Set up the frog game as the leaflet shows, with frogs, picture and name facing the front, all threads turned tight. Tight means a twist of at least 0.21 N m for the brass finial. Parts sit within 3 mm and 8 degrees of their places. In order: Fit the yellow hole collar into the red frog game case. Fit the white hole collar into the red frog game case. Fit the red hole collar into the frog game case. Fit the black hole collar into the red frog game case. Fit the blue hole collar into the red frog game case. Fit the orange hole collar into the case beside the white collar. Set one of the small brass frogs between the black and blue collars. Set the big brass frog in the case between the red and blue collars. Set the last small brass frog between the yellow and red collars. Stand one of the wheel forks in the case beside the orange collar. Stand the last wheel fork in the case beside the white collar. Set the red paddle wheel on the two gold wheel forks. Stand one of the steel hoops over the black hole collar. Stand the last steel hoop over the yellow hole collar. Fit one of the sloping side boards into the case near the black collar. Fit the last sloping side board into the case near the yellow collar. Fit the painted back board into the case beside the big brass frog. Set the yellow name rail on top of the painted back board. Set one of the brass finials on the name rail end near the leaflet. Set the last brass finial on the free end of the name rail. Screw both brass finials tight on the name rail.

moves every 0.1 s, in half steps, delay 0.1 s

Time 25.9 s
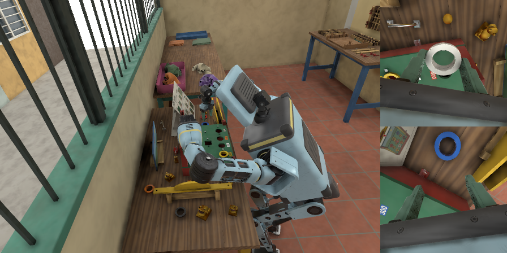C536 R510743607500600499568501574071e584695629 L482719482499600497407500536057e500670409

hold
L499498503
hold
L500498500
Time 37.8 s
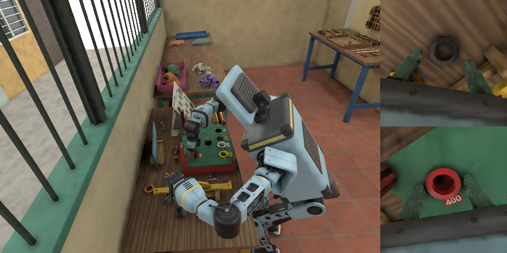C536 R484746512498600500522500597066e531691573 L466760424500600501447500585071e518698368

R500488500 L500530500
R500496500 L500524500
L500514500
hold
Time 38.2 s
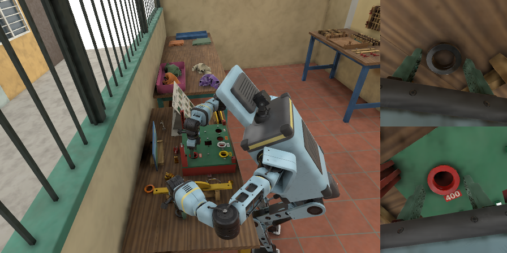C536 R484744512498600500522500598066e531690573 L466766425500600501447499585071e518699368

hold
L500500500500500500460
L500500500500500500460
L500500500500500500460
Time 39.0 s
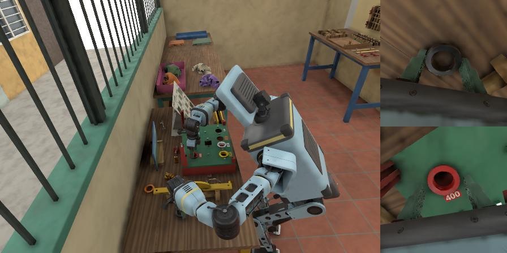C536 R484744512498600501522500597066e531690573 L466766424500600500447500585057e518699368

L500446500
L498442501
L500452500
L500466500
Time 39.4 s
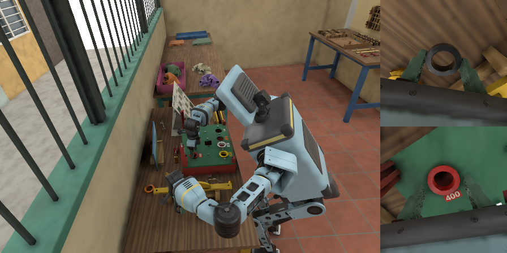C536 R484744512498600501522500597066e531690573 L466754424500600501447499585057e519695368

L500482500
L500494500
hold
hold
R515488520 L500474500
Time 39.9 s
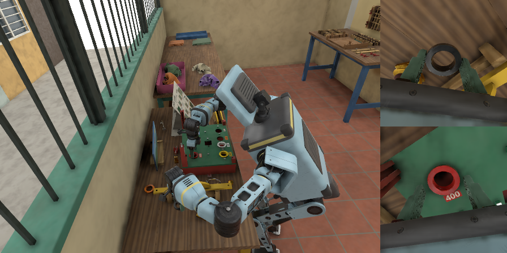C536 R484744512498600501522500597066e531690573 L466751424500600501447499585057e519695368

R527476541 L500446500
R539466560 L499422503
R548460569 L498410501e499468507
R552456574 L500402500
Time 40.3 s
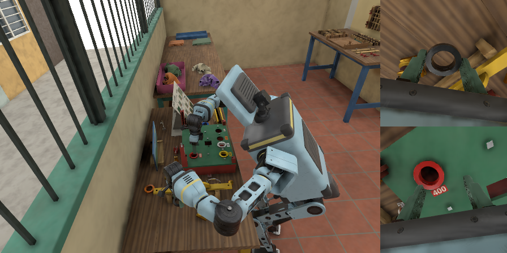C536 R490740519498600501522500598066e535687582 L466741424500600501447499585057e519692368

R552456576499500498500 L500402500
R552456574 L500408500
R552456576 L500418500
R552456574 L500438500
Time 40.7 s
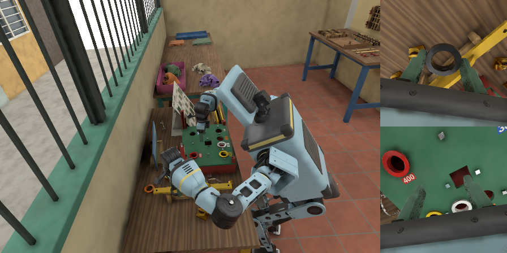C536 R502729538498600500522501597066e548683602 L466717424500600501447499585057e517684371

R552456576e563480559 L500458500
R552456576 L500478500
R552456574
R552456574501500497500
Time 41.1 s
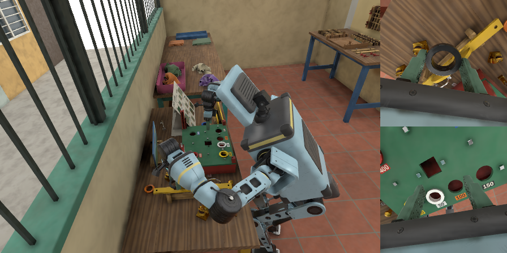C536 R514719554498600500522501597066e563680615 L466709424500600500447500585057e517682372

R552456574
R552456576
R551456577
R550456575499500498500e570496530
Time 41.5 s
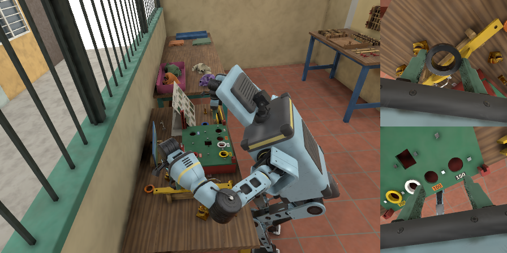C536 R525710570498600500522500597066e578680624 L466710424500600500447500585057e517682372

R551456572
R548460569
R543464563
R533472549e547492509
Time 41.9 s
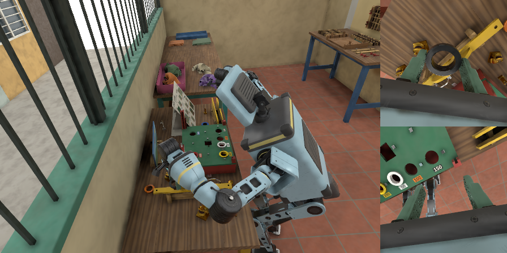C536 R535702584499600499522501598066e589680628 L466710424500600500447500585057e517682372

R522480534e540482503
R511490517e522488500
hold
R500500500 L498498501502500499500
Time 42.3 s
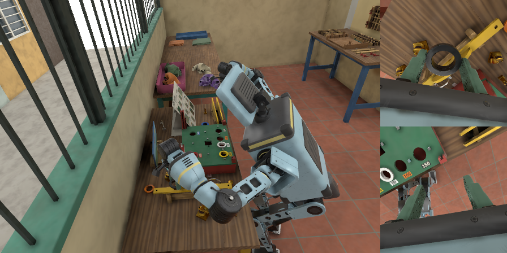C536 R540697592499600500522501598066e597678629 L466710424500600500447500585057e517682372

hold
hold
hold
B501497500
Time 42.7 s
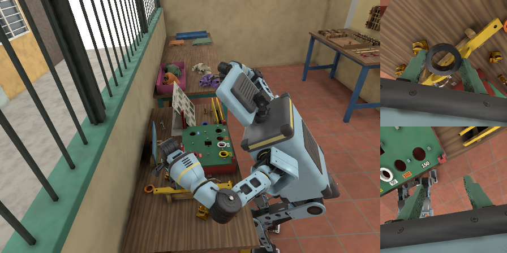C536 R540697592499600500522500598066e597678629 L466709424500600501447499585057e517682372

B503491500
B506485499
B508479499
B509475499
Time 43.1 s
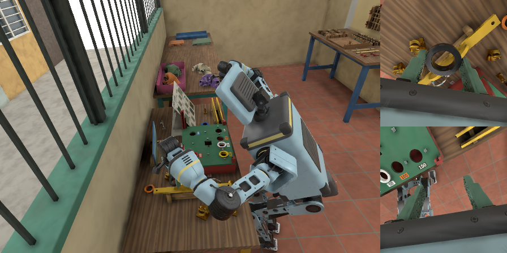C536 R540697598499600500522500597066e597678636 L465710431500600501447499585057e516682379

B510471499
B512468498
B513466498
B513465498
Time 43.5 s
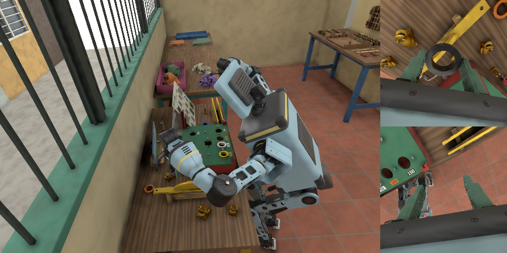C536 R540697611499600500523500597066e597678646 L464709444500600501447499585057e515682390

B513465499
B512466499
B511469499
B510473498
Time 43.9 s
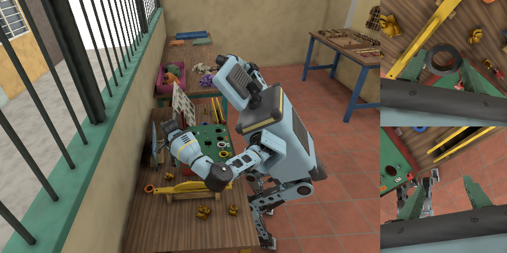C536 R540697628499600500523501597066e597678663 L463710461500600501448499585057e514682406

B509477499
B507481499
B505487499
B502493500
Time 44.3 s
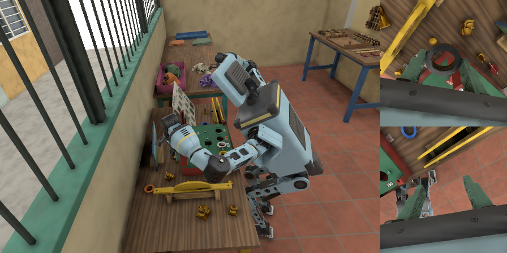C536 R540697639499600499524501597066e597678675 L462709472500600501448499585057e513682419

hold
hold
hold
hold
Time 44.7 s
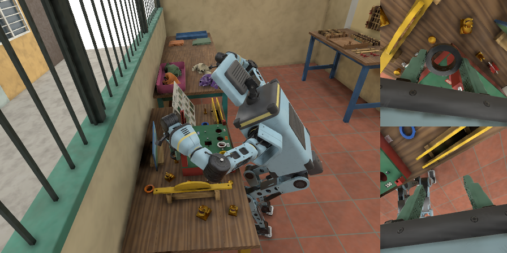C536 R540697639499600500523500597066e597678676 L463710472500600501448499585057e513682420

hold
R485524491500500500505 L525500509500496500500
R471550482 L553500519500492500500
R459572474 L573500528500490500500
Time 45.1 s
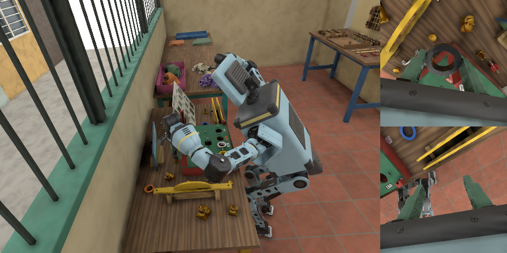C536 R536702637499600500524500597071e595680676 L468710474500600501445499584057e515683418

R450584469 L585500536500490500500
R447588468 L587504546499490498500
R447588468e458516492 L584508556501488497500e500488504
R447590468500498500500e454516489 L576514566501490497500e491480515
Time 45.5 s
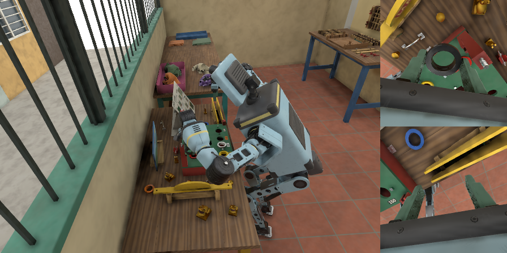C536 R525721630500600500523500597071e586684675 L486711484500600501439499579057e516682417

R447590466 L566520574500492500500e479478528
R445590467 L555526583500494500500e467476544
R447590468 L545528587501494497500e461474556
R450584469 L540530590e458474565
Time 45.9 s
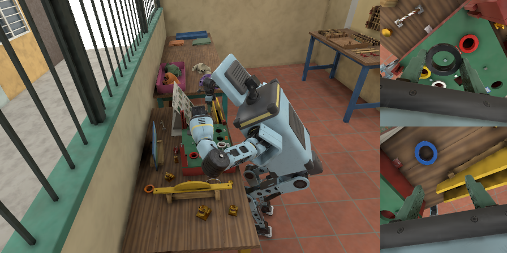C536 R514741623500600500523500597071e574689671 L499716501500600500435500576057e510677426

R453578472 L536532591502496499500e458476574
R463560479 L537532593500496500500e457476583
R474540485 L537530593500496500500e459478589
R486522493 L534530592502496499500e465482593
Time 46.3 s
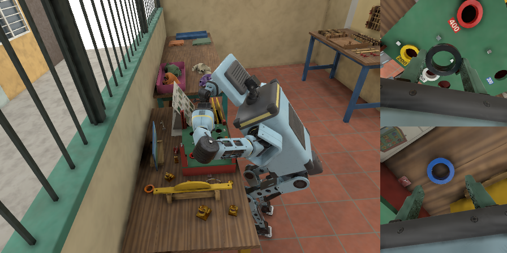C536 R506754618500600500523500597071e565694667 L507723520500600500432500574057e501671443

L534532592502496499500
L536532591
L537530593501496502500
L535530594e488492605
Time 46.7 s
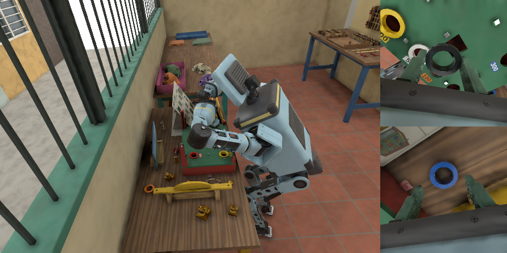C536 R505755618500600500523500597071e564695667 L515730540500600500430500572057e495669465

L534532592502496499500e496494604
L534532590502496499500
L535532589500496500500
L534528586500496500500
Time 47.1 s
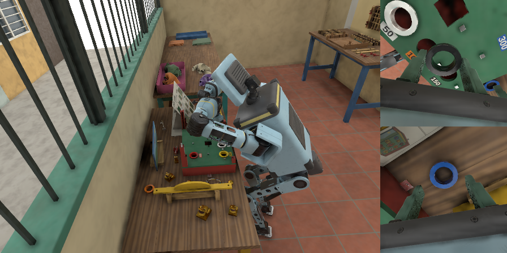C536 R505755618500600500523500597071e565695667 L522736557500600500429500570057e495669482

L530526576
L522520558503498501500
L515514541
L507506521
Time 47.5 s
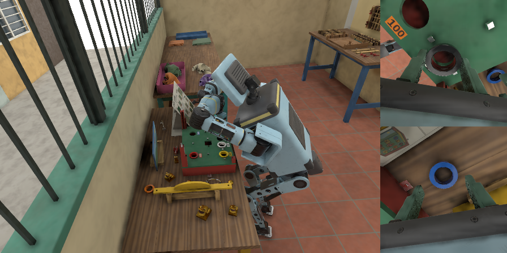C536 R505755618500600500523500597071e565695667 L528741573500600500427500568057e497672503

L502502506
hold
hold
hold
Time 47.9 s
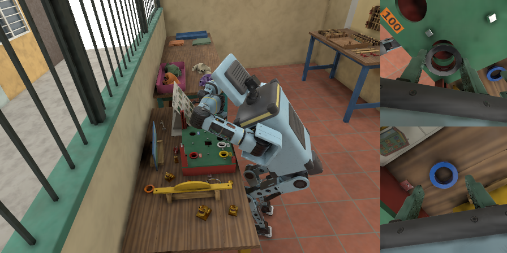C536 R505755618500600500523500597071e565695667 L528742573500600501427499569057e498673503

hold
L500512500502498499500e499500498
L502522499e500500500
L502522499503500501500e498506501
L502516499
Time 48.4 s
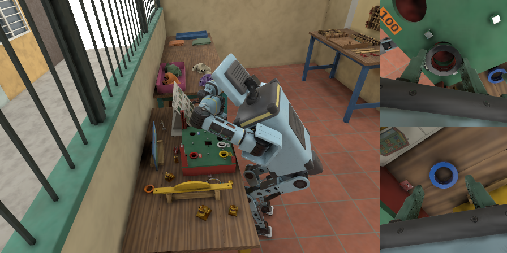C536 R505755618500600500523500597071e565695667 L528745573500600501427499568057e498673503

L500514500
L500514500
L500516500
L501516502
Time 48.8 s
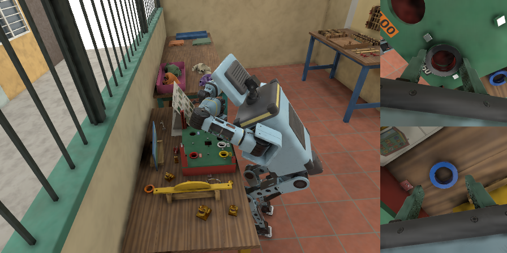C536 R505755618500600500523500597071e565695667 L528748573499600502427498568057e497675504

L502512504
hold
L501506502502500499500
hold
hold
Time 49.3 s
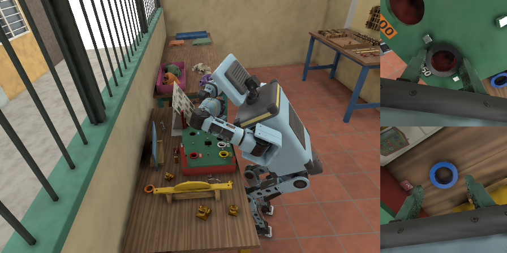C536 R505755618500600500523500597071e565695667 L528749573500600501427499568057e497675504

L501504502
L501502502503500501510
hold
L502502499
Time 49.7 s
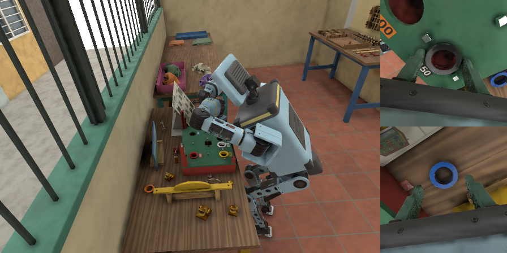C536 R505755618500600500523500597071e565695667 L528749574500600502427498568066e497675504

hold
R500502500 L502500499
R502520499 L502490499
R503538501 L500478500
R501540502 L500476500
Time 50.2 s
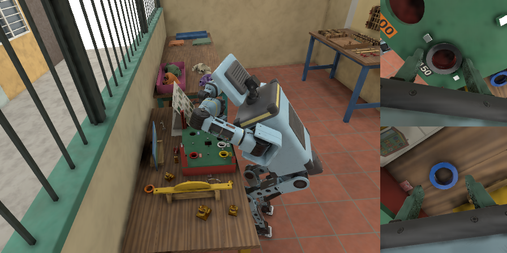C536 R506758618500600500523500597071e564697667 L529747573500600502427498568067e497674504

R500534500 L500480500
R500530500 L500488500
R500524500
R500514500
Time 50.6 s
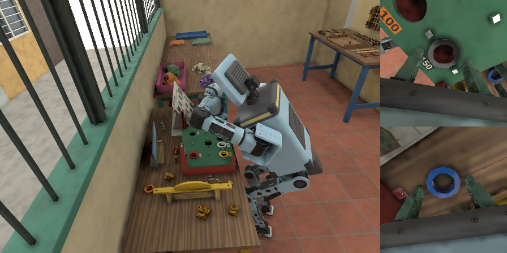C536 R506766618500600500523500597071e564700667 L529744573500600502427498568067e497673503

hold
R500500500
R500500500500500500460
R500500500500500500460
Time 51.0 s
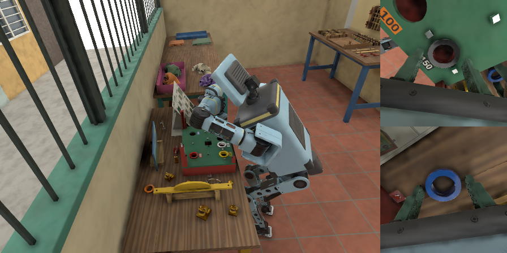C536 R506767618500600500523500597067e564700667 L529744573500600502427498568067e497673503

R500500500500500500460
R500500500500500500490
R500496500500500500490
R500480500500500500490
R500460500
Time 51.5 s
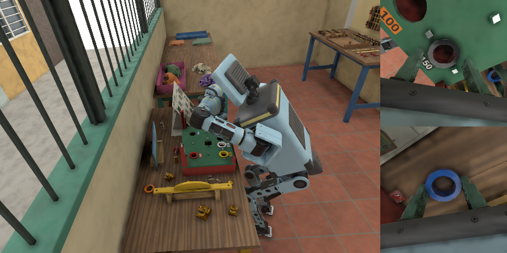C536 R506766618500600500523500597056e564700667 L529744573500600502427498568067e497673503

R500446500
R500442500e504468500
R500450500
R500466500
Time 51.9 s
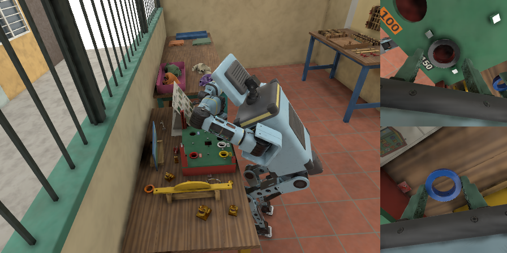C536 R505754618499600500523500597056e565694667 L529743573500600502427498568067e497672503

R500484500
hold
R500498500
hold
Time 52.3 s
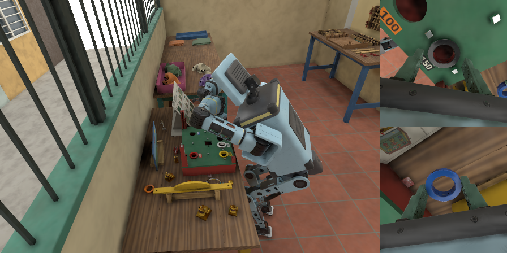C536 R506751618500600500523500597056e565693667 L529744573500600502427498568067e497673503

L500496500
L498472501
L493446499500500500504
L475432487
L453432476
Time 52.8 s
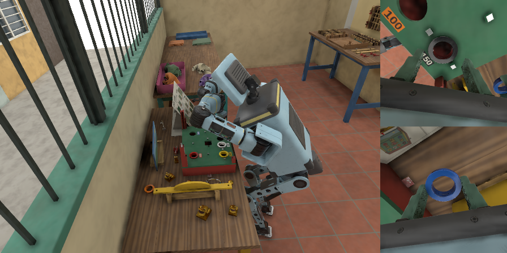C536 R506751618500600500523500597056e565693667 L528738573500600503427498568069e498670502

L429452465
R499496498 L413480459e487502438
R500474500 L405496455
R500448500 L406500453498500501500
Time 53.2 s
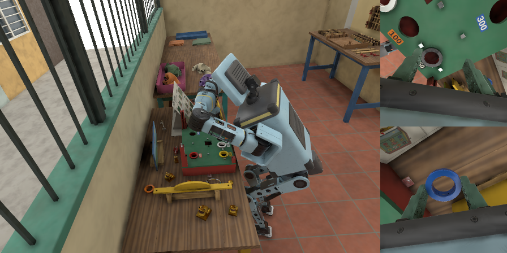C536 R506751618500600500523500597056e565693667 L514728567500600503427498568071e496668490

R499422498 L406500453
R497410493e495454487 L406502453
R486416471499496498500 L408502452
R476432447499490498500 L409500449
